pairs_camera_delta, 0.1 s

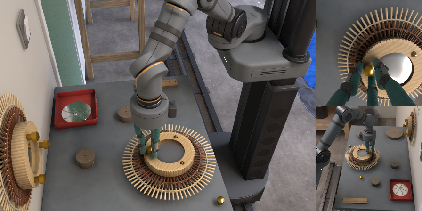R -24 130 999, 0 72 69, 43 -62 65, 28. Camera 886, 0 -72 -69

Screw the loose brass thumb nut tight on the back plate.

position x=+1 y=+0 z=+0 rotation rx=+0.1 ry=-20.2 rz=-19.4
